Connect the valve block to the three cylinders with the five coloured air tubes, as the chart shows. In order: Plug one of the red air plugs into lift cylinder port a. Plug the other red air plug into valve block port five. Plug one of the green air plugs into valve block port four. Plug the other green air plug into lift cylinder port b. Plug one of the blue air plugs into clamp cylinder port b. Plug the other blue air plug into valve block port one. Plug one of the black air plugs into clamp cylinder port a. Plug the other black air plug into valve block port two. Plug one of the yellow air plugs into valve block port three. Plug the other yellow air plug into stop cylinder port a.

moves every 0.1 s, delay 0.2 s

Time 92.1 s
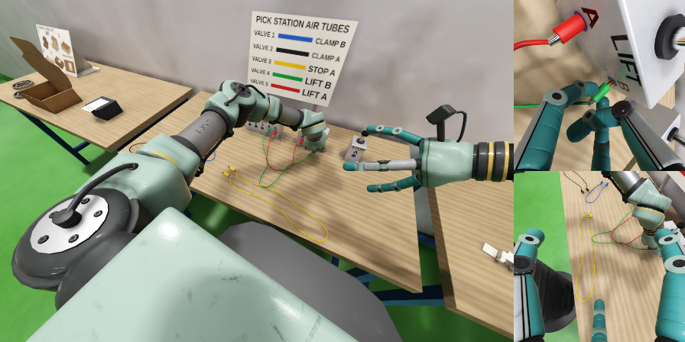C552 R560568314436558550577540551142t500418647i571541647m429541647e625580240 L565634393537584539532449580019t500472600i513497646m489499645e482555349 E533552

L504498501509500519500
L504498501509500519500
L502498502504500508500
L499497503498500494500
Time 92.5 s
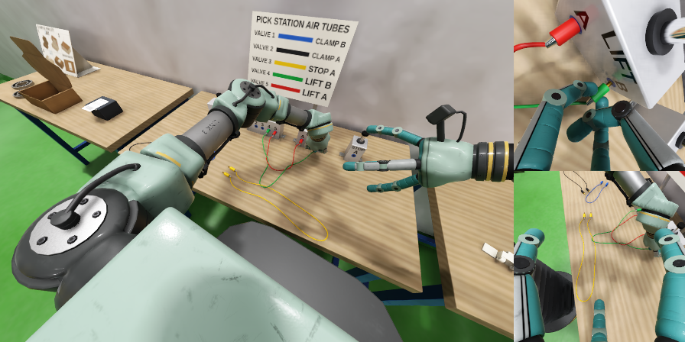C552 R560568314436558550577540551142t500418647i571541647m429541647e625580240 L566634393527586544538449577019t500472600i513496646m490498645e490553347 E533552

L495499504493500483500
L494498504491500480500
L495498504493500485500
hold
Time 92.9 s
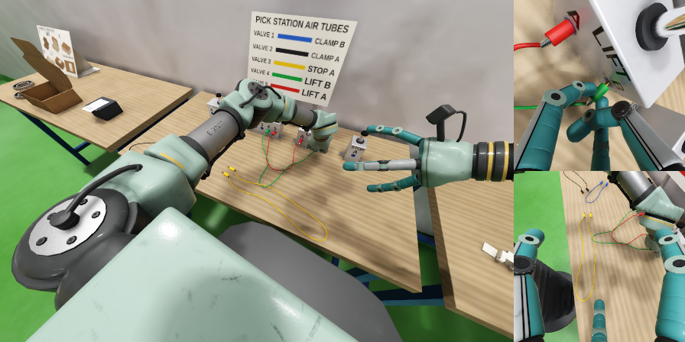C552 R560568314436558550577540551142t500418647i571541647m429541647e624580240 L566634394529586543537449578019t500472600i513495646m490498645e487554348 E533552

hold
hold
hold
Lt500500502i504498500m499498499
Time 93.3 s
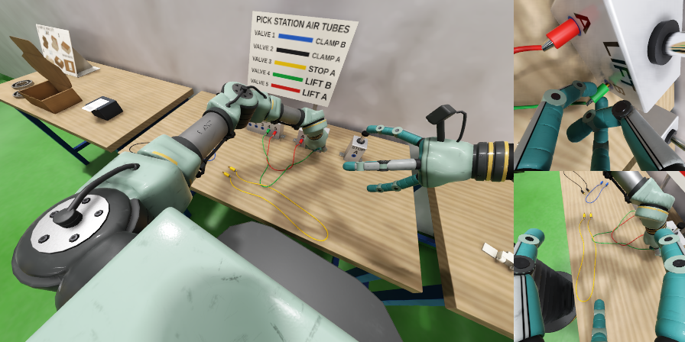C552 R560568314436558550577540551142t500418647i571541647m429541647e625580240 L566634394537584538532449580019t500472600i513495646m490498645e483556349 E533552

Lt500500499i507496500m493496499
Li508495499m493496499
Lt500500499m492497499
Li500499500m494496501
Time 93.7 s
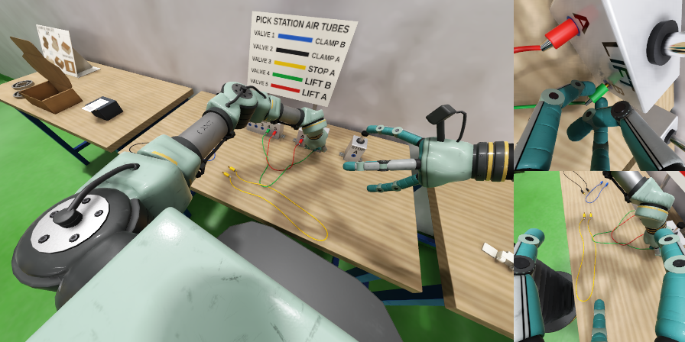C552 R560568314436558550577540551142t500418647i571541647m429541647e625580240 L566634395537584539532449580023t500472601i516494646m488496644e483556349 E533552

Li497500501m498497502
Lt500500501i496500501m501498503
Lt500500502m503499502
Li498500500
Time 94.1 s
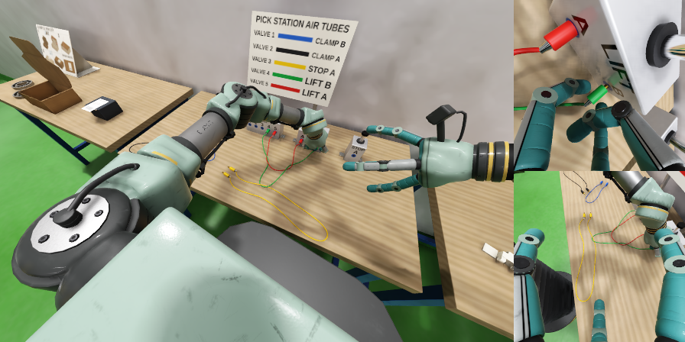C552 R560568314436558550577540551142t500418647i571541647m429541647e625580240 L566634395537584539532449580031t500472600i519491646m481491645e483556349 E533552

Lt500500502
hold
hold
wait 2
L498498498
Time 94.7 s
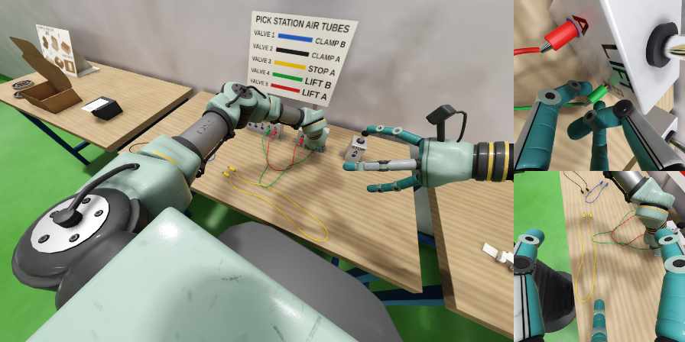C552 R560568314436558550577540551142t500418647i571541647m429541647e625580240 L566634395537584539532449580028t500472603i517491646m483491646e483556349 E533552

hold
L498498498
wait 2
L497499494500498500500
L495500490499496500500
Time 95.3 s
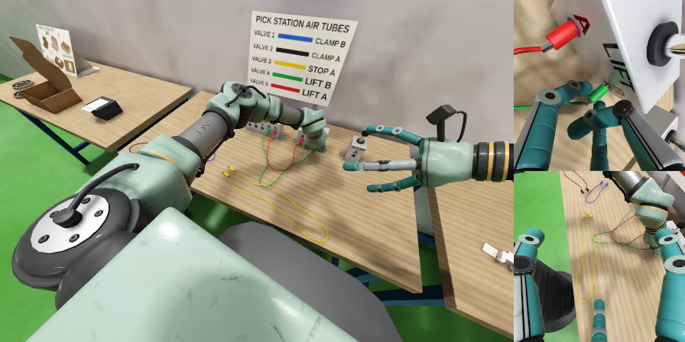C552 R560568314436558550577540551142t500418647i571541647m429541647e625580240 L566634395537584539532449580028t500472603i517491646m483491646e483555349 E533552

L495500488498496501500
L496499491498497501500
L497499494499498500500
hold
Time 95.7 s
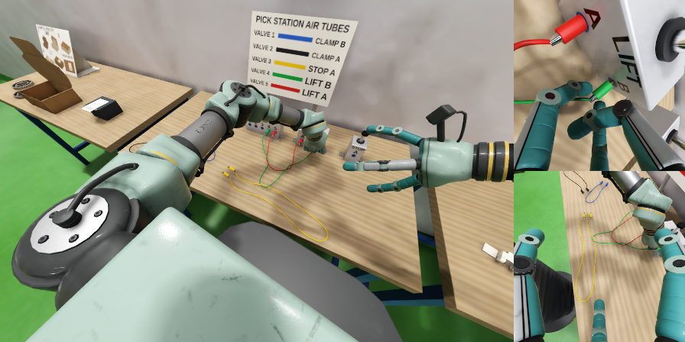C552 R560568314436558550577540551142t500418647i571541647m429541647e625580240 L565634392535585539529450582028t500472603i517491646m483491646e482555349 E533552

hold
hold
L499498499
Li492504501m508504501
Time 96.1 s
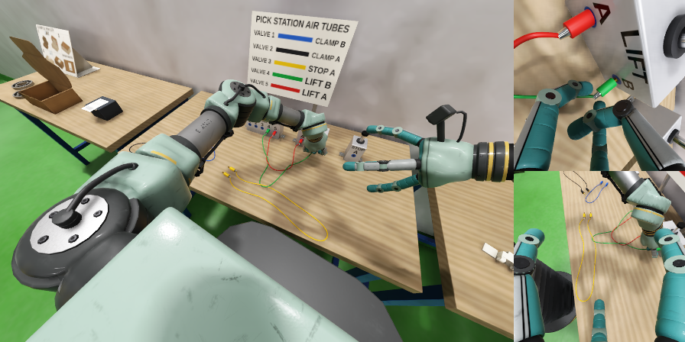C552 R560568314436558550577540551142t500418647i571541647m429541647e625580240 L565634391535585539528451582028t500472603i517491646m483491646e482555349 E533552

Li489505498m510506498
Li489506497m511506497
Li490505496m510505496
Li492504496m514507492
Li487506493m515507492
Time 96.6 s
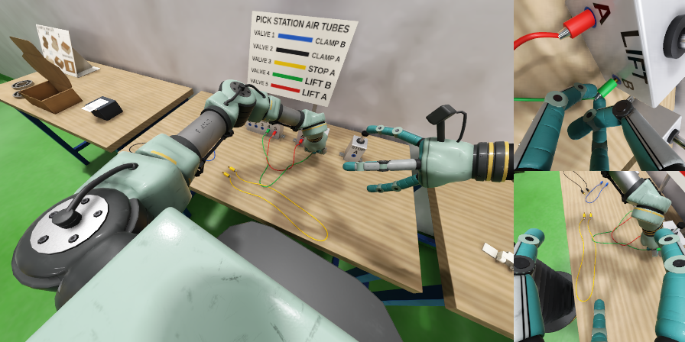C552 R560568314436558550577540551142t500418647i571541647m429541647e625580240 L565634391535585539528451582018t500472603i510495646m490495646e482555349 E533552

Lt500500499i485506492m514506492
Lt500500498m513505493
Lt500500499m513504493
hold
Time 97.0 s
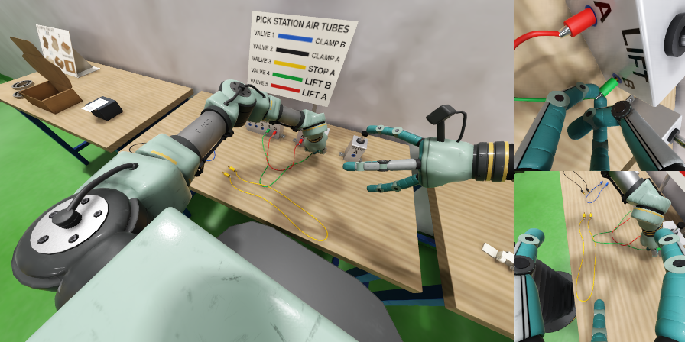C552 R560568314436558550577540551142t500418647i571541647m429541647e625580240 L565634391535585539528451582015t500472602i509497646m491497646e482555349 E533552

Lt500500501
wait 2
L500497504
L501497508501500501500
L502496511
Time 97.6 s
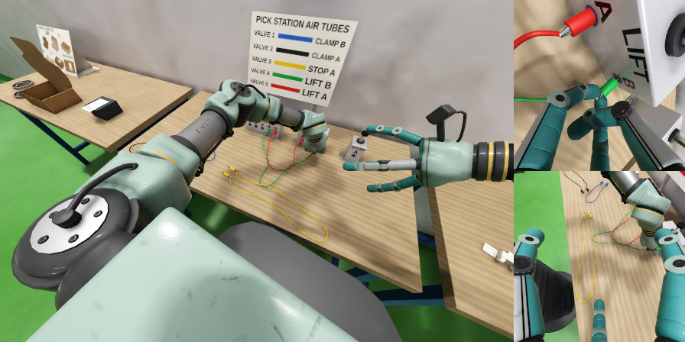C552 R560568314436558550577540551142t500418647i571541647m429541647e625580240 L565635391535585539528451582015t500472602i509497646m491497646e482555349 E533552

L503496513
L503496514t500500498
L503496514501500500500t500500499i487509492m513509492
L504497512504500506500
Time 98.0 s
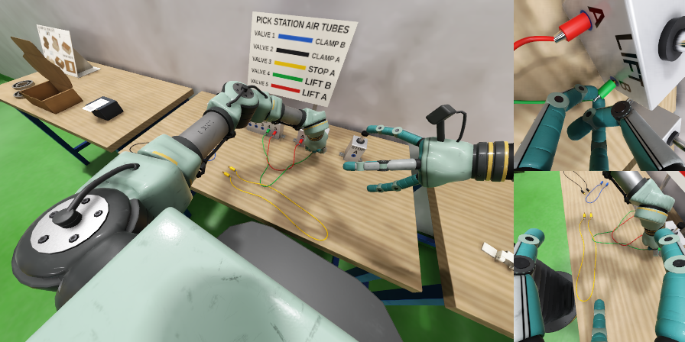C552 R560568314436558551577539551142t500418647i571541647m429541647e625580241 L566634393534586538529452582018t500472602i508493646m491493646e484555349 E533552

L505496510508500513500t500500501i486509492m514509492
L506495508511500519500
L505495508511500519500t500500501
L503496508506499507500
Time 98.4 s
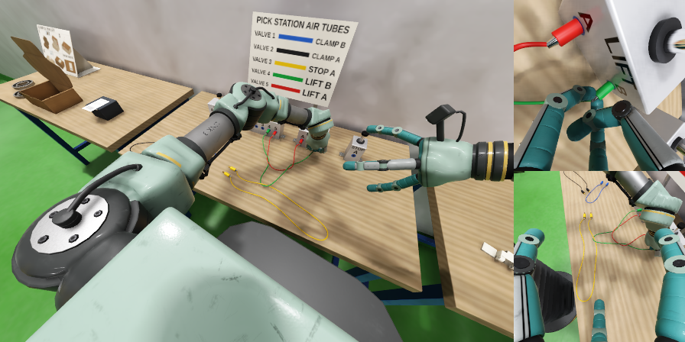C552 R560568315436558551577539551142t500418647i571541647m429541647e625580241 L567634395524587542535452580021t500472602i508490647m491490647e493554347 E533552

L500497509499499494500
L497498510494499483500
L496498510492500480500
L496498505495500484500e472504511
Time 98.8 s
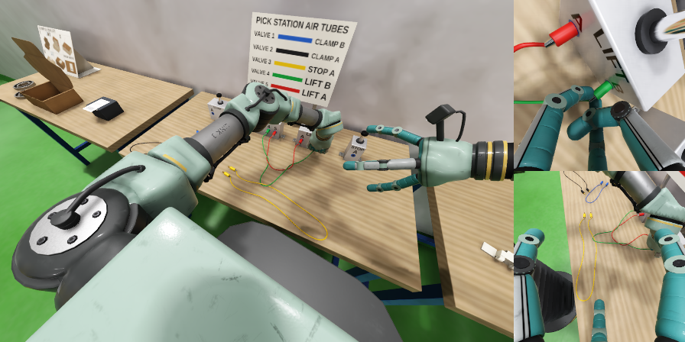C552 R560568315436558551576540551142t500418647i571541647m429541647e625580241 L566634395520588544537452579022t500472602i509488648m492489647e496554345 E533552

L496499500
L497500495
L497500493
L497499493
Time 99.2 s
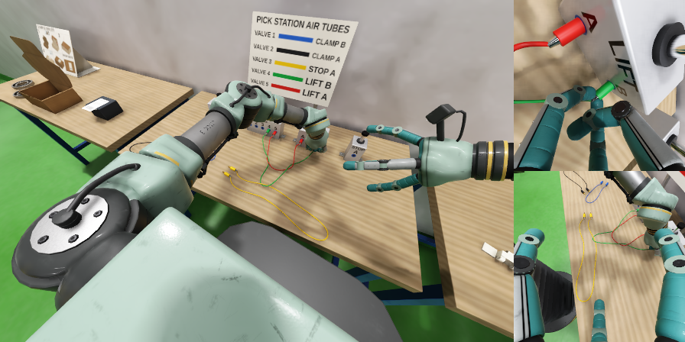C552 R560568315436558550577540551142t500418647i571541647m429541647e625580241 L566634394534586538529452583019t500472602i508492647m491492647e486555348 E533552

L497498494
L497497495
Lt500500498i485503492m514503492
Li486502493m514502493
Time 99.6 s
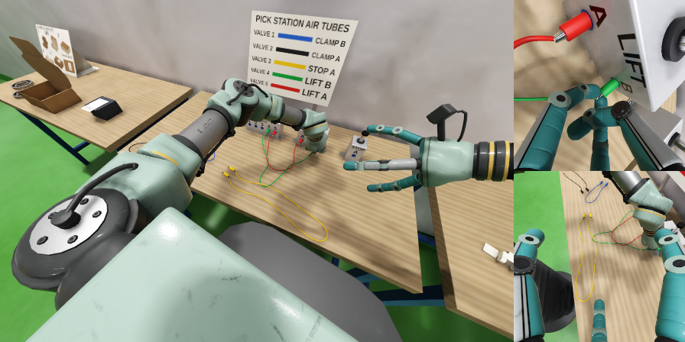C552 R560568314436558550577540551142t500418647i571541647m429541647e625580240 L565635392534586539529451582015t500472602i508498646m491498646e484554348 E533552

Li486501493
hold
Li504497499m496497499
Lt500500501i508496500m492496500
hold
Lt500500502i507494499m492496499
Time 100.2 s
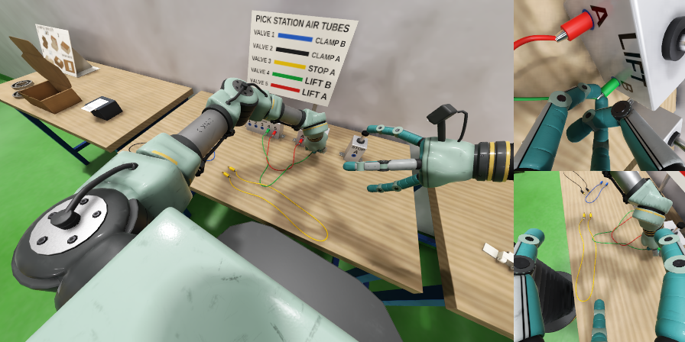C552 R559568314436558550577540551142t500418647i571541647m429541647e625580240 L565635392534585539529451582015t500472600i509499646m490498646e483553349 E533552

Li505494501m495495501
Li502495501m499496501
Lt500500499i500497502
Lt500501498m502499501
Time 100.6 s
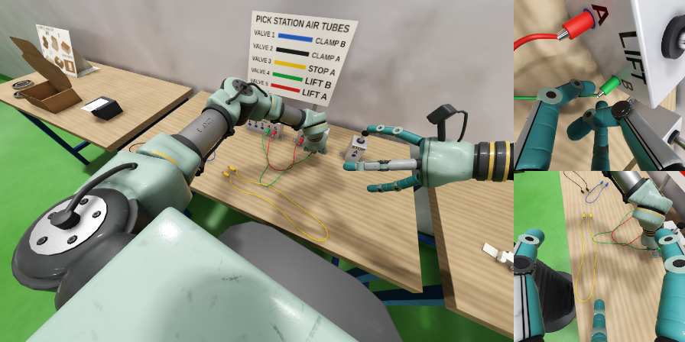C552 R560567314436558550577540551142t500418647i571541647m429541647e625580240 L565634392534585539529451582029t500472602i518493645m482492645e483553349 E533552

L499499498
Lt500500499
hold
Lt500500501
Lt500500501i499499500
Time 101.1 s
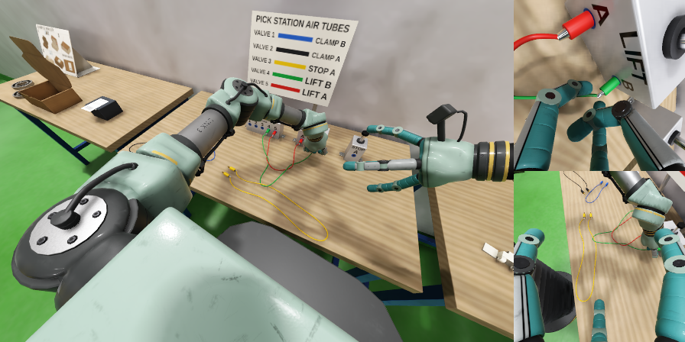C552 R560568314436558550577540551142t500418647i571541647m429541647e625580240 L565634391534585539529451582029t500472600i517491647m483491647e483553349 E533552

Lt500500502
L498498498
L496492494500503500500
L493484488500507500500
L490473481500514500500
L488467477500519499500
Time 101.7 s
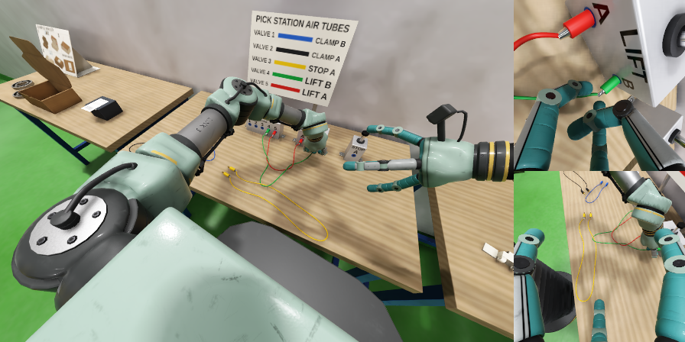C552 R560568314436558550577540551142t500418647i571541647m429541647e625580240 L564633390535586538531451581029t500472602i517491647m483491647e481552349 E533552

L488465477500523499500
L489469480500524500500
L492476485500522500500
L495483490500518500500
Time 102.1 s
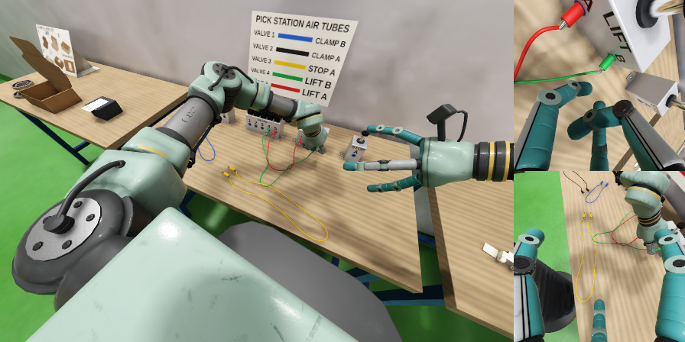C552 R560567314436558550577540551142t500418647i571541647m429541647e625580240 L561622383544585529549450571029t500472603i517490647m483491647e471544352 E533552

L497491494500511500500
L498495496500506500500
hold
hold
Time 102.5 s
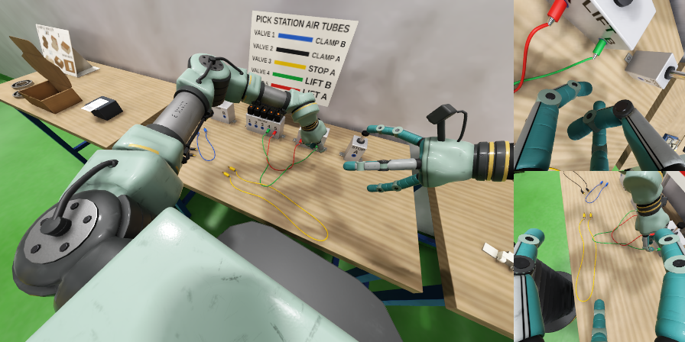C552 R560568314436558550577540551142t500418647i571541647m429541647e625580240 L560618380548585522560450562029t500472602i517490647m483491647e467542353 E533552

hold
hold
B501505501
B502515503
B503527505
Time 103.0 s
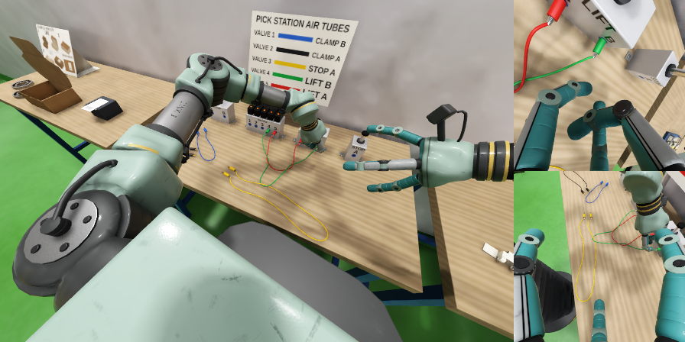C552 R560568314436558550577540551142t500418647i571541647m429541647e625580240 L560618380548585521561450562029t500472602i517490647m483491647e467542353 E533552

B503538508
B504548510
L496499501 B505556512
B506562513
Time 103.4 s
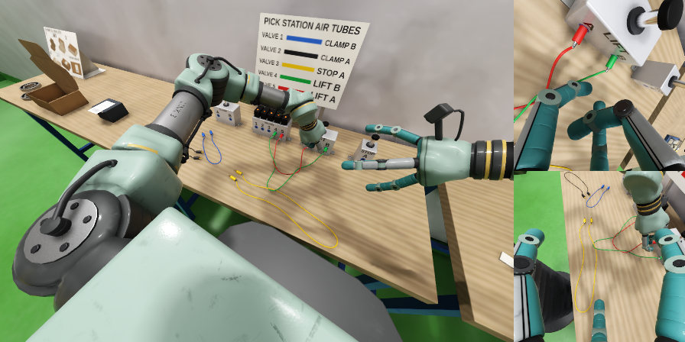C552 R559568315436558550576540551142t500418647i571541647m429541647e623579242 L559618381548585521561451562029t500472603i517490647m483491647e465542354 E533552

B506567514
B506569514
B506569514
B506567514
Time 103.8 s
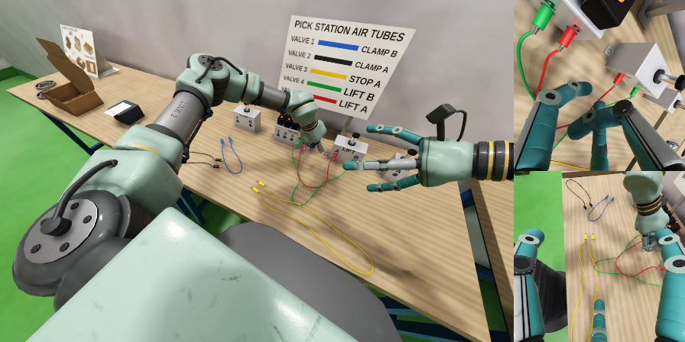C552 R560568314436558550577540551142t500418647i571541647m429541647e624580240 L560618380548585521561451562029t500472602i517490647m483491647e467542353 E533552

B506564513
B506558512
B505550510
B504541508
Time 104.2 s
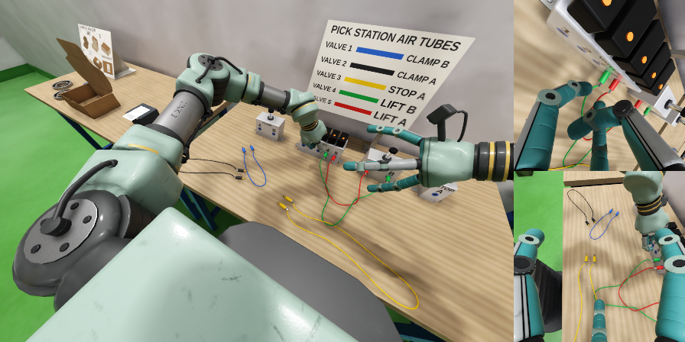C552 R560567314437559550577539551142t500418647i571541647m429541647e626580239 L560618380548585521561450562029t500472603i517490647m483491647e468542352 E533552

B503531506
B502520504
hold
hold
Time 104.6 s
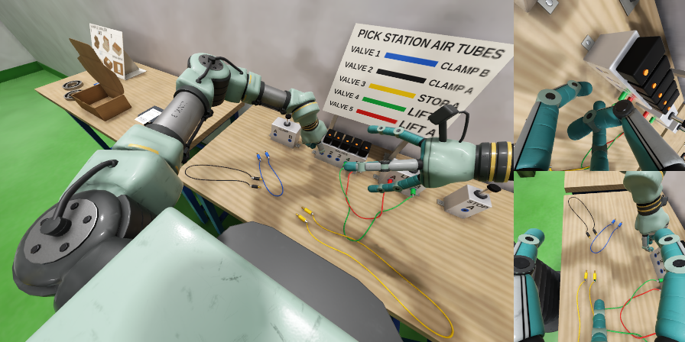C552 R560567313437559550577539551142t500418647i571541647m429541647e626580238 L561618379548585521561450562029t500472602i517490647m483491647e469542352 E533552

hold
hold
hold
hold
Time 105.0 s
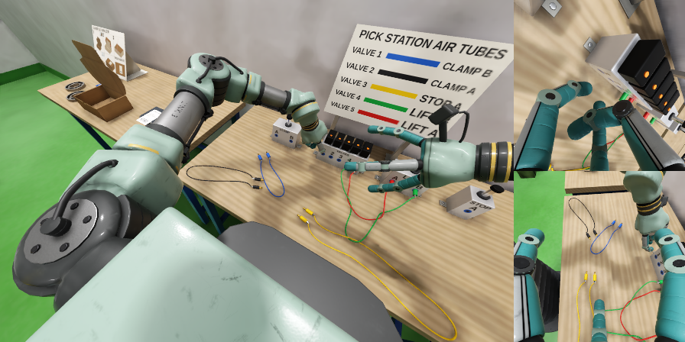C552 R560568314436558551577540551142t500418647i571541647m429541647e624580240 L560618380548585521561450562029t500472603i517490647m483491647e467542353 E533552

hold
hold
hold
L499499498500499500500
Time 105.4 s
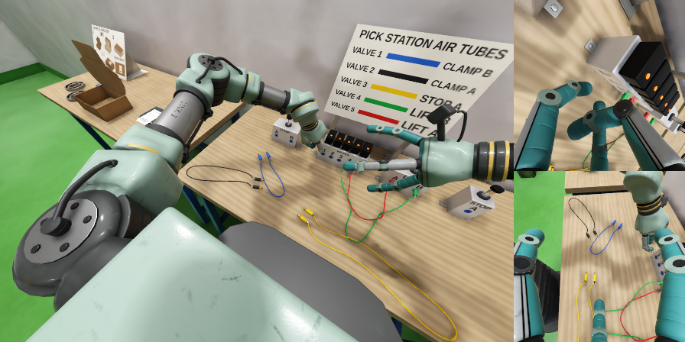C552 R560568314436559550577540551142t500418647i571541647m429541647e625580240 L560618380548585521561450562029t500472602i517490647m483491647e468542353 E533552

L494499498501492501500
L487500499503485502500
L480500499504479502500
L475501499503477502500
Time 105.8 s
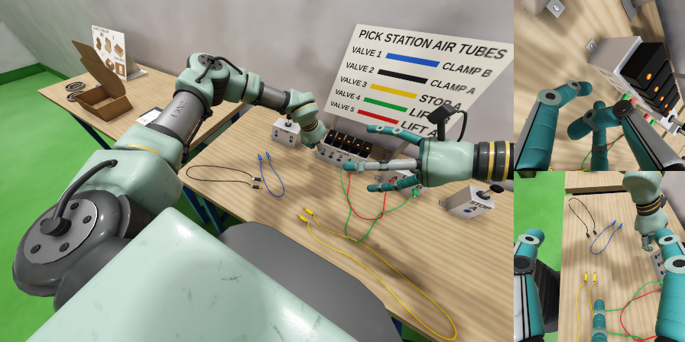C552 R560568314436558550577540551142t500418647i571541647m429541647e625580240 L558618380545586525557451566029t500472602i517490647m483491647e467541353 E533552

L470502499503477502500
L468503500502477502500
L466504500503477502500
L465505501502476502500
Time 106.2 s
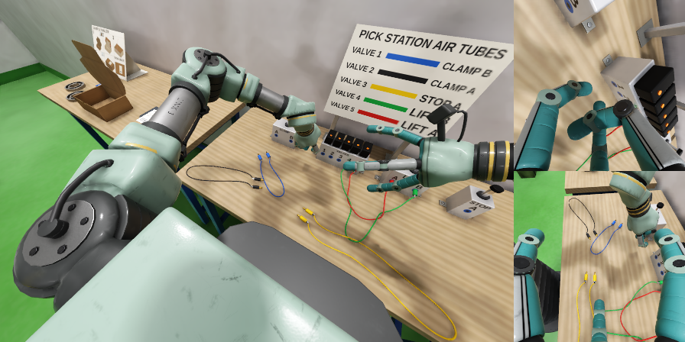C552 R560567314436558550577540551142t500418647i571541647m429541647e625580240 L549619380535585539539449577029t500472603i517490647m483491647e464539353 E533552

L465506501502476502500e498498500
L465507501501476502500
L465508501501477503500
L465509502501477503500
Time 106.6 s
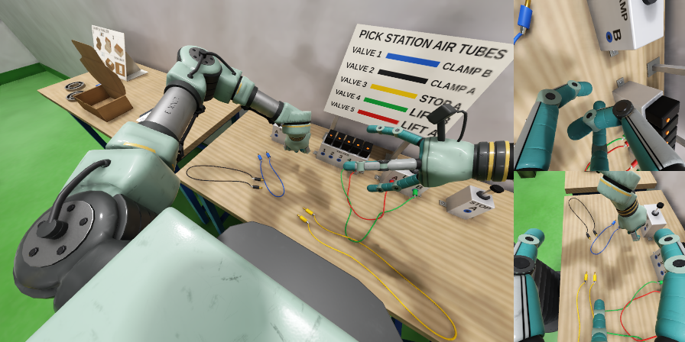C552 R560567314436558550577540551142t500418647i571541647m429541647e625580240 L537622381521585549517448584029t500472602i517490647m483491647e462538353 E533552

L465510503501477503500
L465513503501476503500
L467515504501477503500
L469518504501477504500
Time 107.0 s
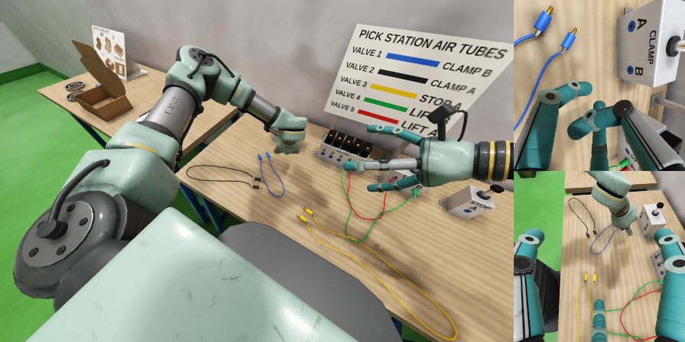C552 R560567314436558550577540551142t500418647i571541647m429541647e625579240 L525625382504585553496447585029t500472603i517490647m483491647e461539353 E533552

L474520504501479504500
L480520504501481504500
L487518504500486503500
L493513503500490502500
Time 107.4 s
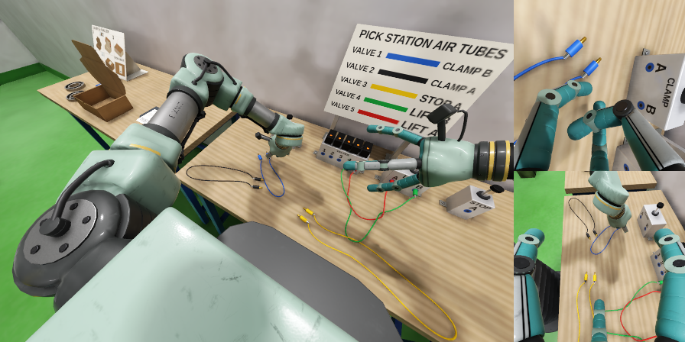C552 R560567314436558550577540551142t500418647i571541647m429541647e625579240 L515632384487584552477446581029t500472602i517490647m483491647e464544353 E533552

L496508501
hold
hold
hold
